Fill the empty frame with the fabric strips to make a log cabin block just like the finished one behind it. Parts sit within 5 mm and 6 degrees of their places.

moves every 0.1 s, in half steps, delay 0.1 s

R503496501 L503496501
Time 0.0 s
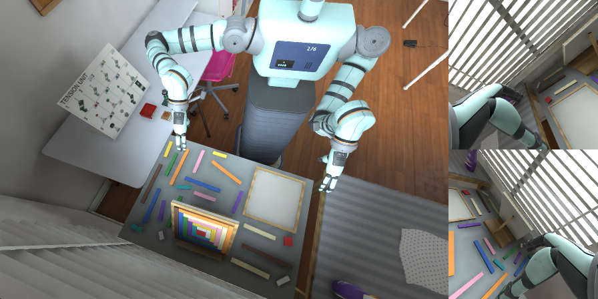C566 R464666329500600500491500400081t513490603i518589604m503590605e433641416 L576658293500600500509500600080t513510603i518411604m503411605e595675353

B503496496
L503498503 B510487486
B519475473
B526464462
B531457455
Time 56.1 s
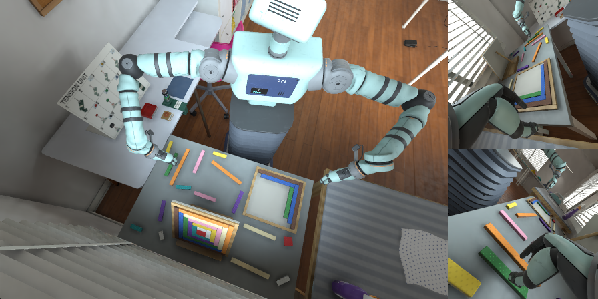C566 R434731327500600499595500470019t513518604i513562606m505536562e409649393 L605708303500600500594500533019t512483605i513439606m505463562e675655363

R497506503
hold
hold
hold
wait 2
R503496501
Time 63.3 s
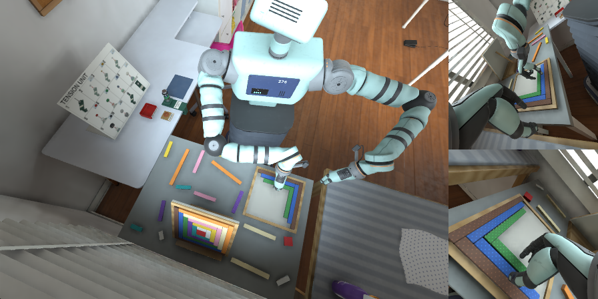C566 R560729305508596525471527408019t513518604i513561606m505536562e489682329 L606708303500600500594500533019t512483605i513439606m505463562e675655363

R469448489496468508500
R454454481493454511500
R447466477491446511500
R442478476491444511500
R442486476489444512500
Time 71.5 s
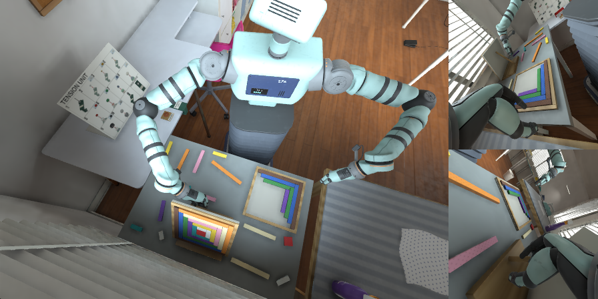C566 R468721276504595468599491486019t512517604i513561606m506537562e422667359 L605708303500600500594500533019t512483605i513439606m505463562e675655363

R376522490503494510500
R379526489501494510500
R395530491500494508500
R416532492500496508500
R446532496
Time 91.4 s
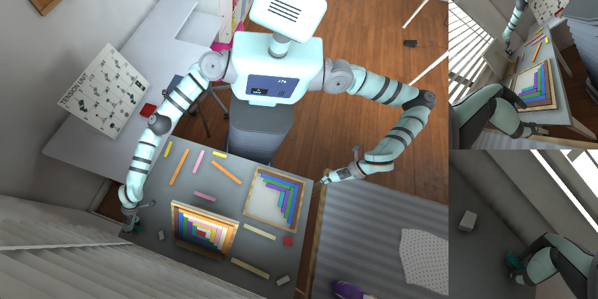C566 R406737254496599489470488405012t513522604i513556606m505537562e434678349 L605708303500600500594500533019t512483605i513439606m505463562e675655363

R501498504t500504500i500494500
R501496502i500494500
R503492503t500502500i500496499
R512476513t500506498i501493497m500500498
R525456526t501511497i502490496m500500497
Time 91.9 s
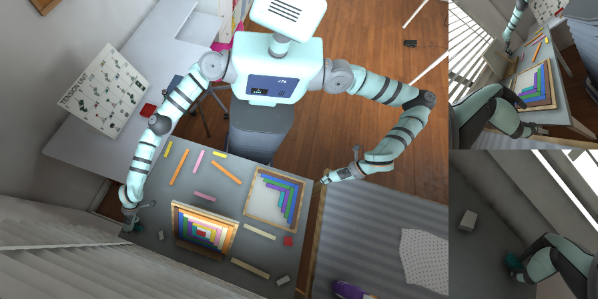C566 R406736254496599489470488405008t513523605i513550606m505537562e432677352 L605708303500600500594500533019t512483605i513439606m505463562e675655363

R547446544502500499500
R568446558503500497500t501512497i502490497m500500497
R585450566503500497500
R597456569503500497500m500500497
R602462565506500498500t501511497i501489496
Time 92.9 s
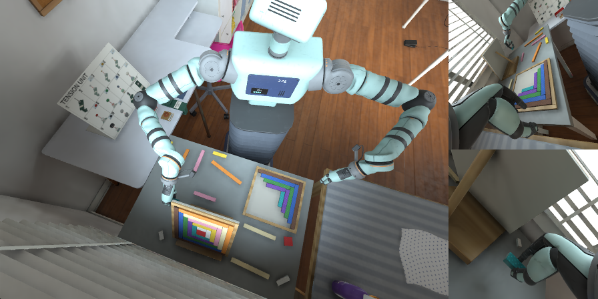C566 R452716283497600493469493405006t513524604i513550605m506537555e419673369 L605708303500600500594500533019t512483605i513439606m505463562e675655363

R620490536504500499500
R621492532503500497500
R621496527503500497500
R623500525504500499500e569532431
R624502520
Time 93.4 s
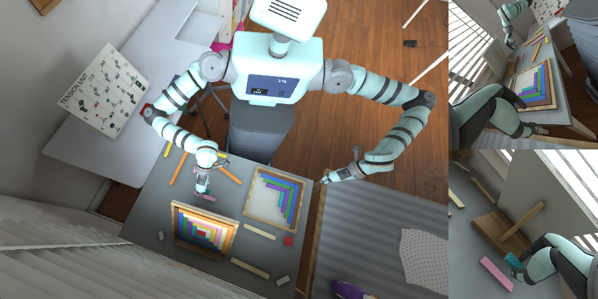C566 R485715292499600496469496405006t513524604i513550605m506537553e432682354 L605708303500600500594500533019t512483605i513439606m505463562e675655363

R622504517502500499500
R621508511504500499500
R622512508
R621516507501498497500
R618518503
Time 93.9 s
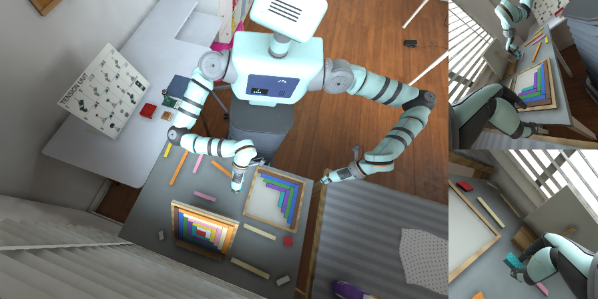C566 R519718295499600499469498405006t513524604i513550605m506537553e460691339 L606708303500600500594500533019t512483605i513439606m505463562e675655363

R617522499501500497500e608508471
R615528498e606500478
R599532497e593498488
R578532495499500498500e574496494
R551528497
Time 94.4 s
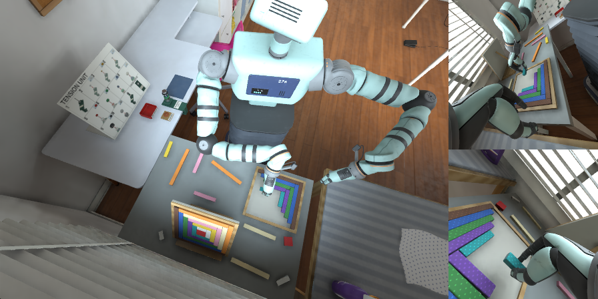C566 R550726294499600500469500405006t513524604i513550605m506537553e487691334 L606708303500600500594500533019t512483605i513439606m505463562e675655363

R527524498
R510514499
R500506500
hold
hold
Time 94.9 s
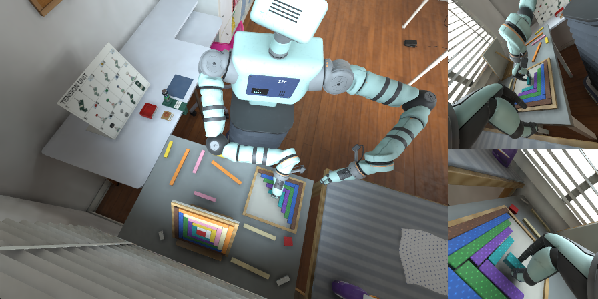C566 R556731293500600500469500405006t513524604i513550605m506537553e491692335 L606708303500600500594500533019t512483605i513439606m505463562e675655363

hold
hold
hold
R494498502
hold
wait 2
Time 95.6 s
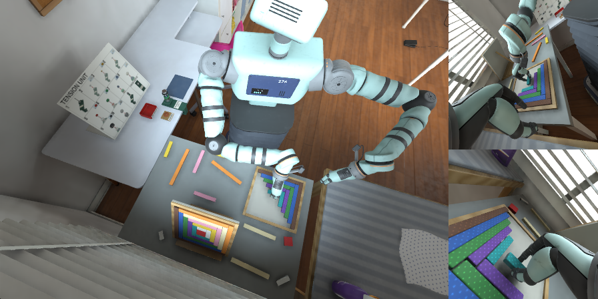C566 R555732293500600500469500405006t513524604i513550605m506537553e490692335 L606708303500600500594500533019t512483605i513439606m505463562e675655363

R499506503500504500500t501506499i501495499 Lt500505500i499495500
R501514502497508499500t500499500i500499500 Lt501509500i500491500
R502510499i500501500 Lt500508500
R502504499503502497500t500498500i500501500
R499498496531500491500t500498500i500502500
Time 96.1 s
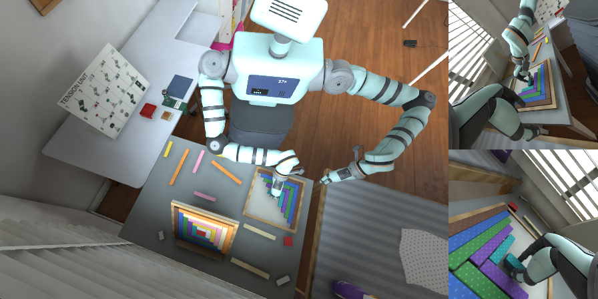C566 R556734293500600499466500406009t513523605i513551606m506537553e491693335 L606708303500600500594500533031t513490605i513431606m505463562e675655363

R494494495555500483500t500498500i500503500
R500492506541500485500t500493500i499509500m500500502
R506490519t500495500m500499506
R508490525t500498500
R508492525m500500503
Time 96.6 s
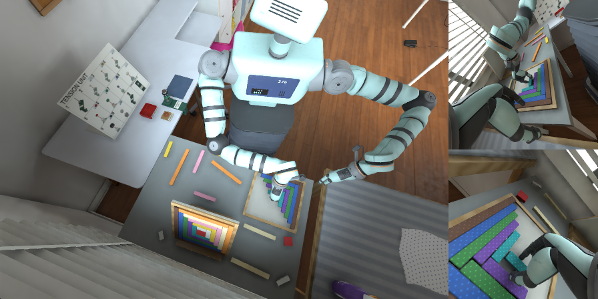C566 R557733295510596527467529410018t512517605i512560606m506536557e492691335 L606708302500600500594500533032t512491605i513430606m505463562e675655363

R506494519m500500502
R500494508m500500502 L495498497500498500500
R497488499 L483500478500486500500
R494480494m500500502 L469504455500474500500
R484464496e488480487 L453510431500460500500
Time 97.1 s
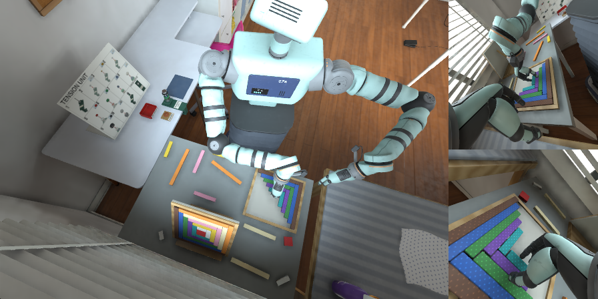C566 R558731297509596527467528410018t512518605i512561606m506536561e492691334 L603708299500600500592500540032t512491605i513430606m505463562e673659358

R471450501498498501500e470466476 L442516413500448500500
R444444503494496502500e440458475 L434518401498442501500
R415444503494494502500 L431522398497438499500
R394450503492492502500 L428524397497438499500
R384460504491490505500 L428528397496438501500
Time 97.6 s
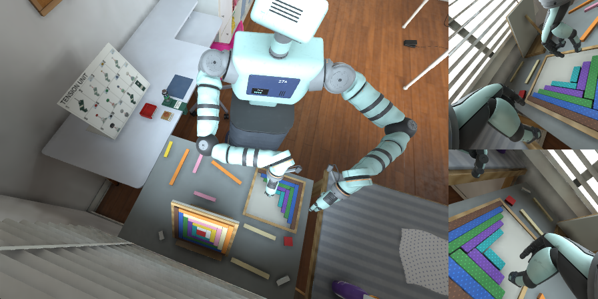C566 R544719297508597523470524408018t512518605i512561606m506536562e473683331 L587715274500600501561499579032t512491605i513430606m505463562e655673336

R380468506491490505500e393496527 L433536399496438501500
R378472506492490502500e393502541 L437544404497442499500
R376476507492490502500e395502553 L446548418497450499500
R376478505491490505500e401500564 L456548438496462499500
R378482504489492505500 L474544464497476499500
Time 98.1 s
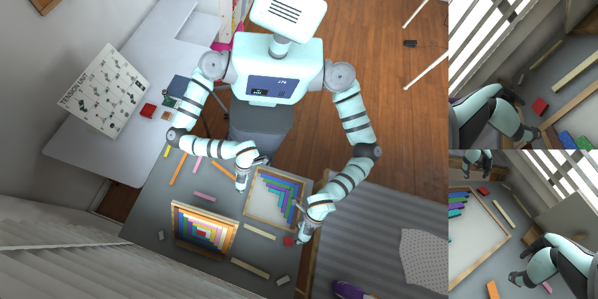C566 R511711297504599514478515403018t512518605i512561606m506536562e444682343 L571727248500600501514499599032t512491605i513430606m505463562e627682322

R378484506489492504500 L488534483497486499500
R380484506490490503500 L496520495
R382486505490490503500e428488591 L500506500
R395490505490492503500 L503500501
R413492504492494502500
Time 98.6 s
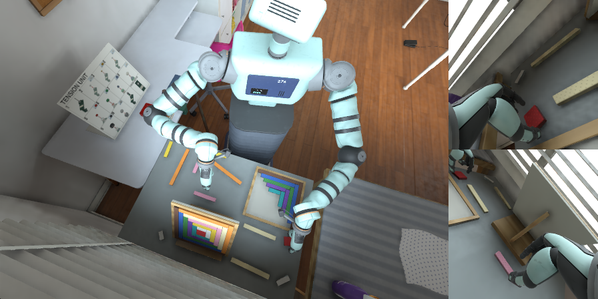C566 R478708298501600504487505401018t512518605i512561606m506536562e422679367 L568733244500600500506500600032t512491605i513430606m505463562e621684321

R436494503494496502500
R459496502496496501500 L503498501
R480496502
R494496502
hold
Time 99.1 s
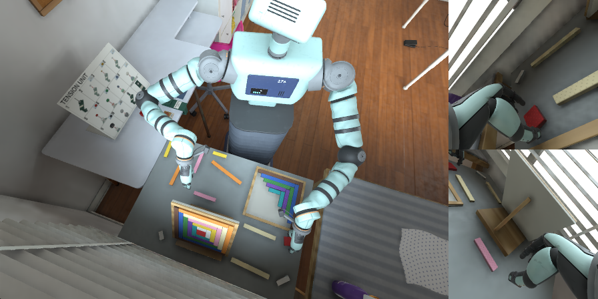C566 R464707298500600501490501400018t512518605i512561606m506536562e417676376 L568734244500600500506500600032t512491605i513430606m505463562e621684321

R501498502
hold
R501496502
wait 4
R505496503
L503496503
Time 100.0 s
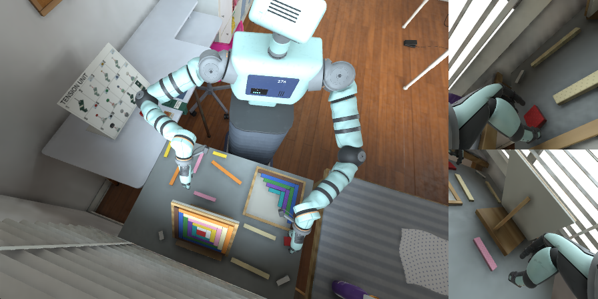C566 R464707298500600501490501400018t512518605i512561606m506536562e417676376 L568734244500600500506500600032t512491605i513430606m505463562e621684321

hold
R503498501
hold
hold
L501510502t500493500i500505500
L501520504501498502500t500488500i500510500
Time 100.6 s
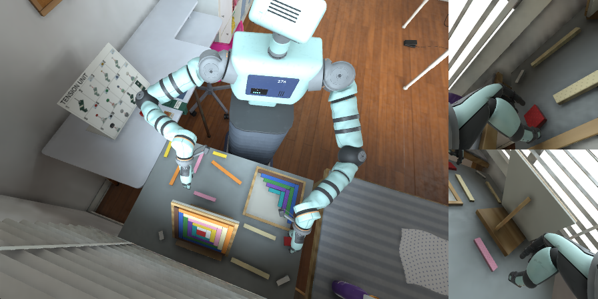C566 R465707298500600501490501400018t512518605i512561606m506536562e417676376 L568735244500600500506500600030t512490605i513431606m505463562e621684321

L501516504t500488500i500511500
L501506504i500509500
Lt500497499i500504499
Lt501493498i501508498m500500497
Lt501490497i501511497
L501492502
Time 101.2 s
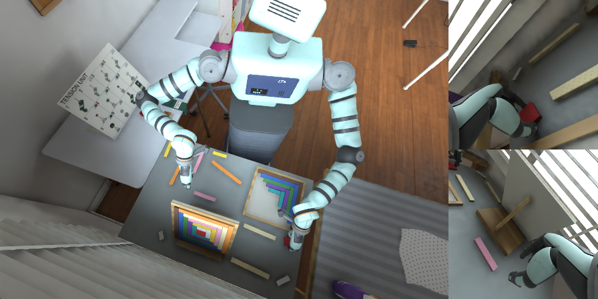C566 R465707298500600501490501400018t512518605i512561606m506536562e417676376 L568737244500600500505500600019t512482604i513438605m505463561e621686322

L500472506t501489498i501512498m500500497
L496448516500502500500
L490434541502508499500m500500497
L483430566506512500500
L475444589508516500500m500500498
